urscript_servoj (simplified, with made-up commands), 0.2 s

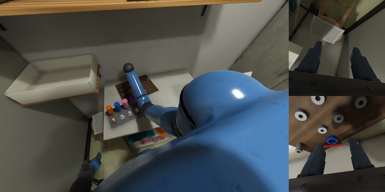R joints 10 33 87 -14 -95 26, 675 -373 905, 36 -30 -88, 64 77 0, 49. L joints -12 -38 140 0 -67 14, 326 163 796, 56 -12 -82, 1 99 -14, 58. Torso joints 594. Base. Head -38 52. Camera 89 -46 1512, 48 -38 -79, -62 -78 0
right: servoj([0.1747, 0.5764, 1.5252, -0.2361, -1.6634, 0.4513])
right: rq_move(122)
left: servoj([-0.2065, -0.6650, 2.4446, 0.0048, -1.1685, 0.2392])
left: rq_move(98)
set_torso([0.594])
set_base([0.000, 0.000, 0.0000])
set_head([-0.6685, 0.9134])

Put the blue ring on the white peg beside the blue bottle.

right: servoj([0.2173, 0.6733, 1.3056, -0.2645, -1.5496, 0.5161])
set_base([0.000, 0.000, -0.0001])
